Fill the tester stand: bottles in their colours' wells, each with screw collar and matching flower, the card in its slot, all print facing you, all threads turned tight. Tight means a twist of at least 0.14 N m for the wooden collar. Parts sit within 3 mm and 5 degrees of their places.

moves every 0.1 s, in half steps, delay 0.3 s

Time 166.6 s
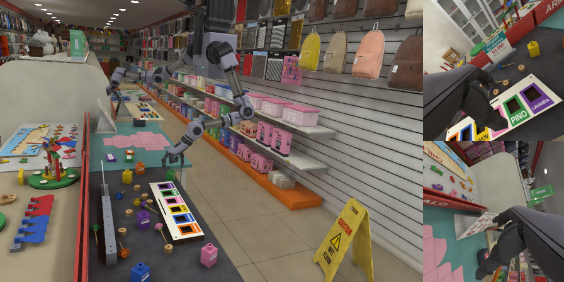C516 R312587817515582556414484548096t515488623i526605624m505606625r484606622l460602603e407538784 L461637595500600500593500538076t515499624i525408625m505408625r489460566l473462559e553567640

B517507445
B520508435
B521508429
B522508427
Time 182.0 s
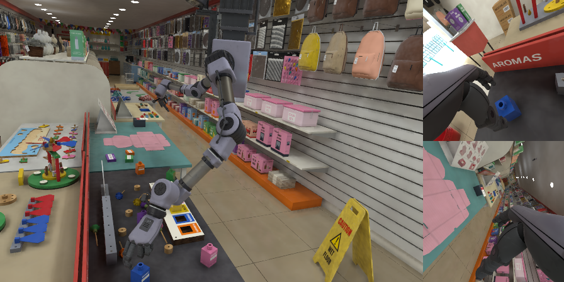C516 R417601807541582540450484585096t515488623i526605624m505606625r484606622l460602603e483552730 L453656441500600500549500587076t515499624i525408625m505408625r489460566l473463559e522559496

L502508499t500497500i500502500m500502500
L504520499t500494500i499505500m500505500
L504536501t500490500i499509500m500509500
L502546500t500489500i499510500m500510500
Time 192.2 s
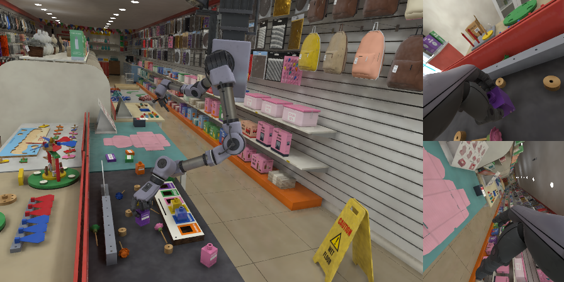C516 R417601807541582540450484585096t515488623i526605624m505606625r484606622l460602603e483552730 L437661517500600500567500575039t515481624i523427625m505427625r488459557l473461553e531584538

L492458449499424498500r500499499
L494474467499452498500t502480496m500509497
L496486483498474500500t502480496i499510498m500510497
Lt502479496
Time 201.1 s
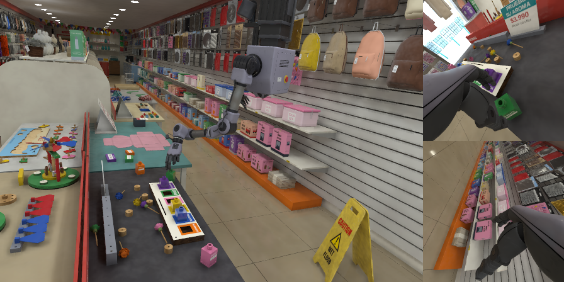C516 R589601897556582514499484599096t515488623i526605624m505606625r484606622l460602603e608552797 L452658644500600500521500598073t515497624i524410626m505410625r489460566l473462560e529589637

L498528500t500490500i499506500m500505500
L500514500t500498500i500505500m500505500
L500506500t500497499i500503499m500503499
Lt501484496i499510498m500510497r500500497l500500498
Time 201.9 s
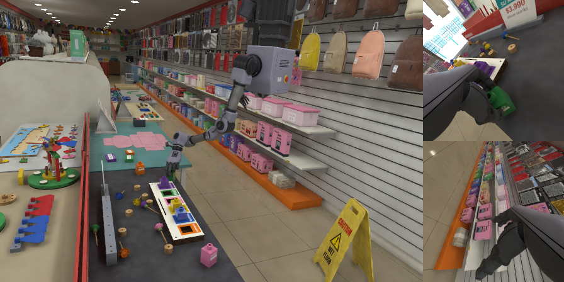C516 R589601897556582514499484599096t515488623i526605624m505606625r484606622l460602603e608552797 L452670644500600500522500598040t515482624i523427625m505427625r489460566l473462559e527588640

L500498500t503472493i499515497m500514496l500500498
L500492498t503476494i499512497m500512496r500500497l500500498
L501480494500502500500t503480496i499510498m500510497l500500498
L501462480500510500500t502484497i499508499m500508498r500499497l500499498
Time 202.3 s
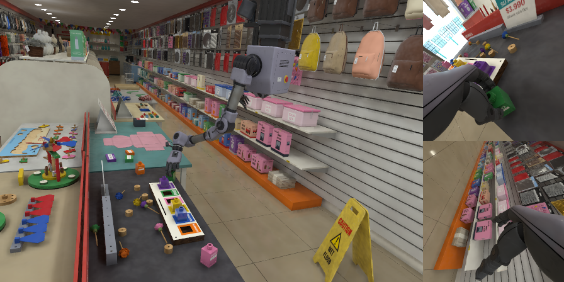C516 R589601897556582514499484599096t515488623i526605624m505606625r484606622l460602603e608552797 L452670644500600500522500598038t514481624i523428625m505428625r489460561l473462556e527588640

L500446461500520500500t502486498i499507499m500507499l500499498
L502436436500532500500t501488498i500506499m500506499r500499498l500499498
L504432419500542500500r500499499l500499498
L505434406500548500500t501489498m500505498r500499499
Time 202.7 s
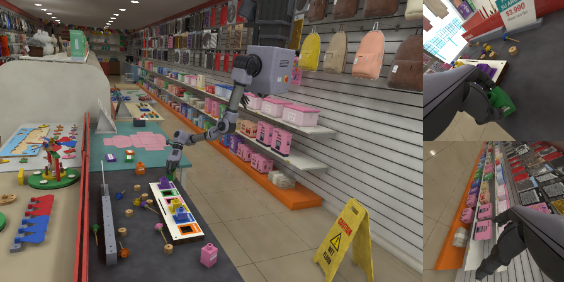C516 R589601897556582514499484599096t515488623i526605624m505606625r484606622l460602603e608552797 L452665643500600500525500597039t515481624i523428625m505428625r489460558l473462554e529589636

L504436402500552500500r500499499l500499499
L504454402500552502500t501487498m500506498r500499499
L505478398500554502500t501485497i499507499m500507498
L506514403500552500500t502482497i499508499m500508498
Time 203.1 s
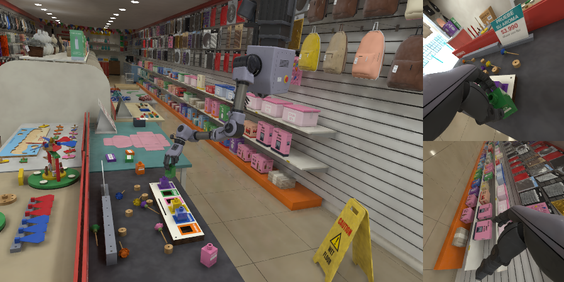C516 R589601897556582514499484599096t515488623i526605624m505606625r484606622l460602603e608552797 L453651626500600500552500586040t515482624i523427626m505427626r488458556l472461551e538586611

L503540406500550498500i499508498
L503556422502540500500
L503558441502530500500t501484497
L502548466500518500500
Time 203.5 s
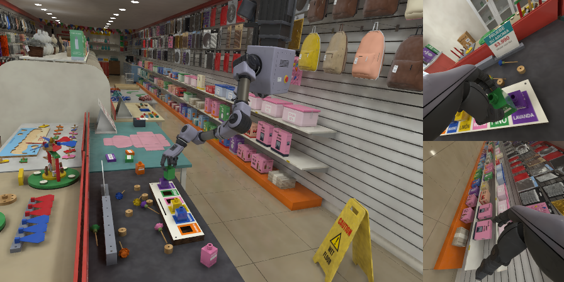C516 R589601896556582514499484599096t515488623i526605624m505606625r484606622l460602603e608551797 L454647605500600500581500559039t515482624i523427626m505428625r488457556l472460551e540568580

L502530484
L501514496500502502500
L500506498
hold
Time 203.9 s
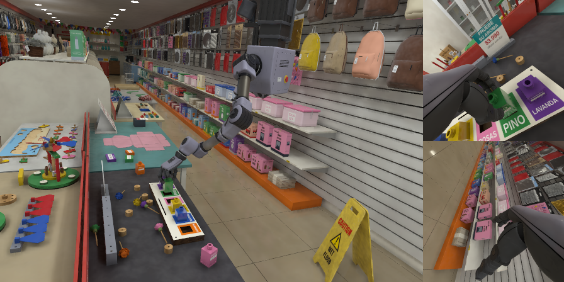C516 R589601897556582514499484599096t515488623i526605624m505606625r484606622l460602603e608552797 L455658592501600500593499538039t515481624i523427625m505427626r488457556l472460551e540563576

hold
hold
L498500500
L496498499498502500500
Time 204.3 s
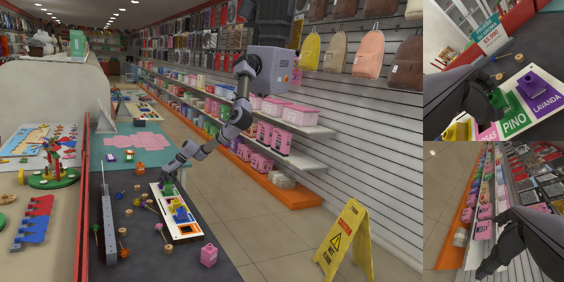C516 R589601897556582514499484599096t515488623i526605624m505606625r484606622l460602603e608552797 L455660591500600500593500537039t515481624i523427625m505427626r488457556l472460551e540565577

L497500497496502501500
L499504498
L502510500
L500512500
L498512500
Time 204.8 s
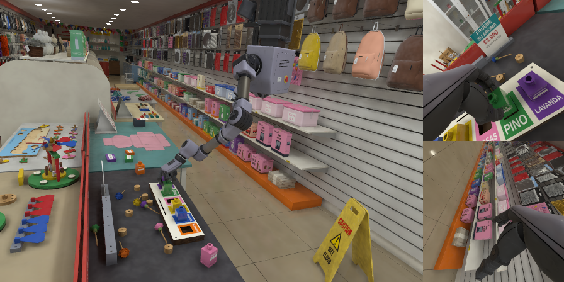C516 R589601897556582514499484599096t515488623i526605624m505606625r484606622l460602603e608552797 L454661591500600498593501536039t515481624i523427625m505427626r488457556l472460551e540565577

L498510500
L500510500
L500510500
L500510500
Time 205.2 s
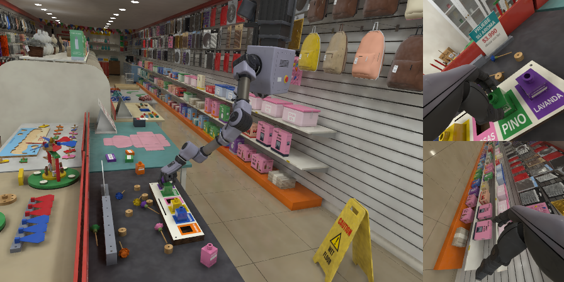C516 R589601897556582514499484599096t515488623i526605624m505606625r484606622l460602603e608552797 L454663591500600498593501536039t515481624i523427625m505428626r488457556l472460551e540567579

L500508500
hold
hold
L500502498t501488498i500506499m500506498
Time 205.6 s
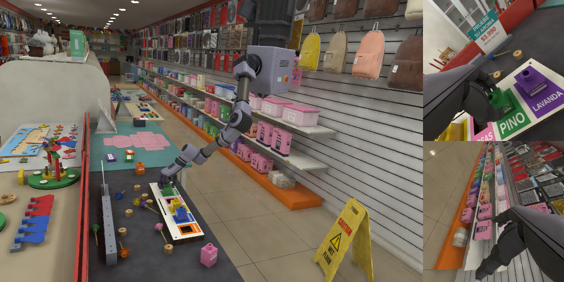C516 R589601897556582514499484599096t515488623i526605624m505606625r484606622l460602603e608552797 L454666591500600498593501536039t515481624i523427625m505427626r488457556l472460551e540569581

L500504498t500496500i500502500m500502500
L500502498t500501500i500499500m500499500
L500498500
L502488500i500499500m500499500
L500472502t500501500i500499500m500499500
L489456512500492500500t500503500i500497500m500497500
L478448523502482499500t500506500i501493500m500492500r500501503l500501502
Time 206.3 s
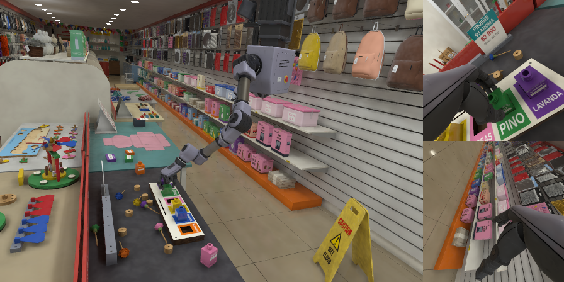C516 R589601897556582514499484599096t515488623i526605624m505606625r484606622l460602603e608552797 L454666591500600498593501536043t515484625i523426625m505426626r488457556l472460551e540569582

L467456539502474499500t500508500i501490500m500490500r500501505l500501504
L462468546502468500500t500509500i501489500m500489500r500501505l500501504
L464480545502470500500t500510500i501489500m500489500r500501505l500501505
L474490531502478500500i501492500m500492500r500501505l500501504
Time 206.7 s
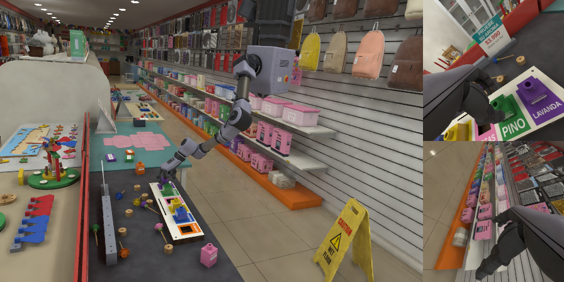C516 R589601897556582514499484599096t515488623i526605624m505606625r484606622l460602603e608552797 L452657593500600499591501542048t515486625i523423625m505423626r488457556l472460551e539565578

L486496513500488500500r500501505l500501504
Lr500501503
hold
L500500500
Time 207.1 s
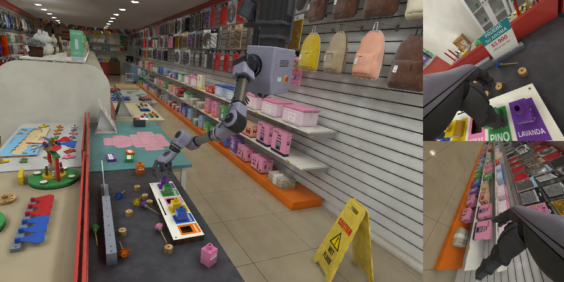C516 R589601897556582514499484599096t515488623i526605624m505606625r484606622l460602603e608552797 L445652602500600500580500560072t515497625i524410625m505410626r489459563l473462557e534571585

B501501499
B508504490
B522509473
B537514455
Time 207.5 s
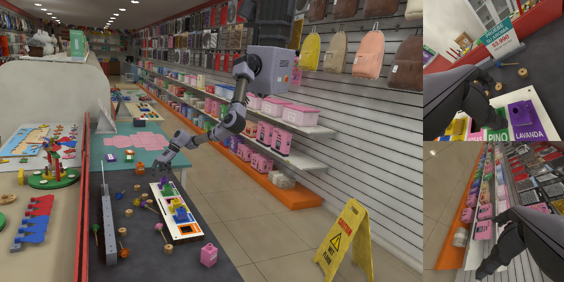C516 R589601897556582514499484599096t515488623i526605624m505606625r484606622l460602603e608552797 L445652602500600500579500561076t515499625i525408625m505408626r489460566l473462559e534572586

B547518443
B549519441
B545517444
B536514455
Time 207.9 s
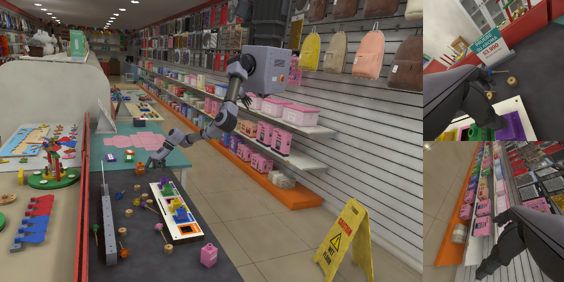C516 R597601898557582510506484598096t515488623i526605624m505606625r484606622l460602603e608552798 L431652615500600500584500555076t515499625i525408625m505408626r489460566l473462559e518572592

L504502499 B523509472
hold
hold
hold
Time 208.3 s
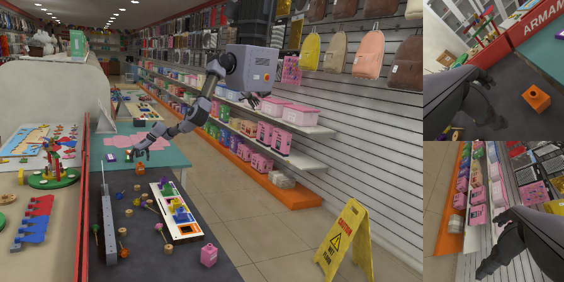C516 R613601901557582501522484596096t515488623i526605624m505606625r484606622l460602603e608552800 L403652649500600500591500541076t515499625i525408625m505408626r489460566l473462559e486572612

hold
hold
hold
L500500516500494500500
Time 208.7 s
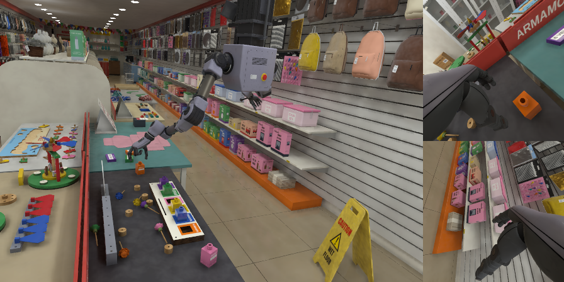C516 R615601901558582499524484596096t515488623i526605624m505606625r484606622l460602603e608552800 L401653652500600500592500539076t515499625i525408625m505408626r489460566l473462559e483572614

L498502534500486500500
L495508552500480500500
L494512556500480500500
L497514545500484500500
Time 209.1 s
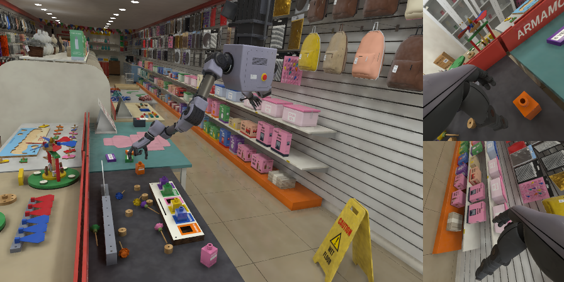C516 R615601901558582499524484596096t515488623i526605624m505606625r484606622l460602603e608552800 L401652654500600500591500540076t515499625i525408625m505408626r489460566l473462559e483573615

L498516524500490500500
L500512506
L500506502
hold
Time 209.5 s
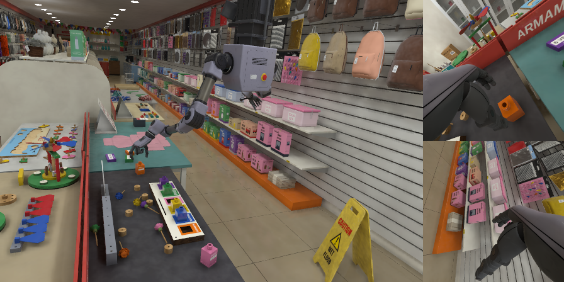C516 R615601901558582500524484596096t515488623i526605624m505606625r484606622l460602603e608552800 L400654665500600500585500552076t515499625i525408625m505408626r489460566l473462559e483580629

hold
hold
L500508500t500499500i500502500m500501500
L500520500t500495500i500505500m500505500
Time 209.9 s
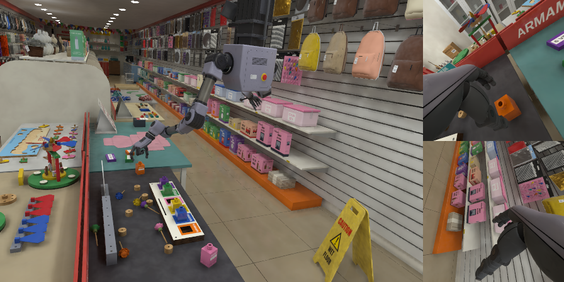C516 R615601901558582499524484596096t515488623i526605624m505606625r484606622l460602603e608552800 L400656665500600500584500554076t515499625i525408625m505408626r489460566l473462559e484582632

L502536500500498500500t500492500i499508500m500508500
L502548499t500490500i499510500m500511500
L502548500t500489500i499511500m500511500
L500540500t500490500i499511500m500511500
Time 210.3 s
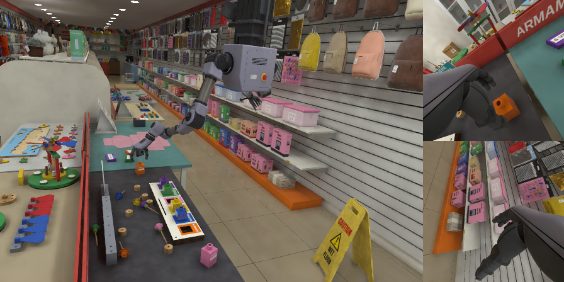C516 R615601901558582499524484596096t515488623i526605624m505606625r484606622l460602603e608552800 L400659666500600500584500554070t515496625i524411625m505411626r489460566l473462559e484582633

L498526500t500490500i500505500m500506500
L500514498t500496500i500505500m500506500
L500506500t500502500i500501500m500501500
Lt501490498i499507499m500507498r500500499l500500499
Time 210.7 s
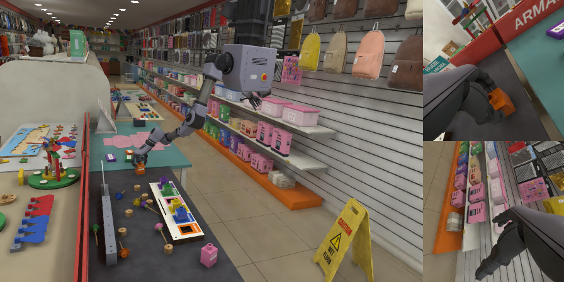C516 R615601901558582500524484596096t515488623i526605624m505606625r484606622l460602603e608552800 L400669666500600500584500555045t515484625i523424625m505424626r489460566l473462559e484584640

Lt502475494i499512498m500512496r500500497l500500497
Lt503465489i499516496m500516494
Lt503469491r500500497
Li499516496m500516495r500500497l500500498
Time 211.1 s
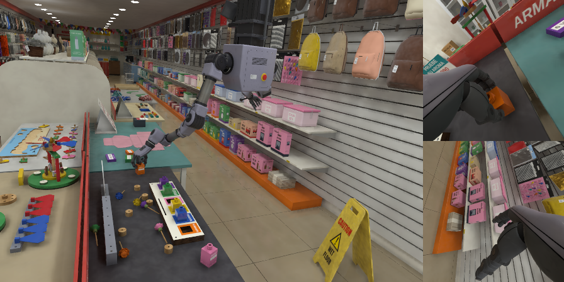C516 R615601901558582499524484596096t515488623i526605624m505606625r484606622l460602603e608552800 L400670665500600500584500555040t515482624i523427625m505427625r489460565l473462559e484585641

L500498500t503474494i499514497m500514496l500500498
L500490500t502477495i499512498m500513497r500500497l500500498
L500476500500496500500t502481496i499510498m500511497r500499497l500500498
L500450498500488500500t502485497i499508498m500509497l500499498
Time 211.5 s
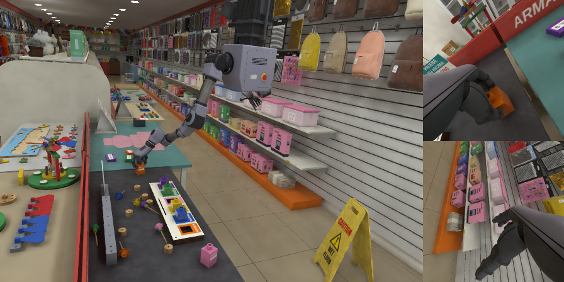C516 R615601901558582499524484596096t515488623i526605624m505606625r484606622l460602603e608552800 L400670665500600500584500555038t515481624i523427625m505428625r489460561l473462556e484585641

L503426497498476500500t501488498i500506499m500507498r500499498l500499498
L507410498500466500500t501490498i500505499m500506498r500499498l500499498
L506406500500460500500t501489498
L507426498499464498500t501486498i500506499m500507498r500499499l500499499
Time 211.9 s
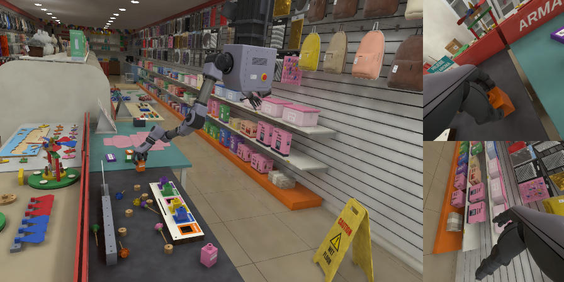C516 R615601901558582499524484596096t515488623i526605624m505606625r484606622l460602603e608552800 L400662665500600500580500560039t515482624i523428625m505428626r488459558l473462553e484584638

L504448499500474498500t501482497i499508499m500508498r500499499
L502474500500488500500t502480496i499509498m500509497l500499499
hold
Lt501483497
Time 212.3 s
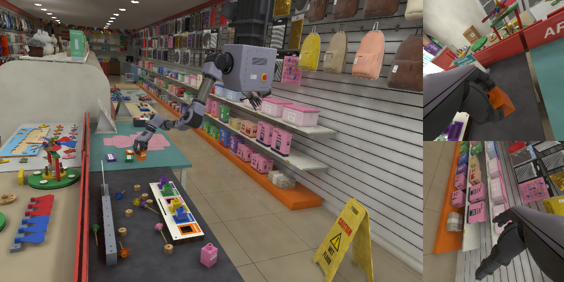C516 R615601901558582499524484596096t515488623i526605624m505606625r484606622l460602603e608552800 L402645665500600500562500579040t515482624i523428625m505428626r488458556l472461552e481581633

Li499508499
B499500501
B497502506
Lt501484497m500508498 B493505516
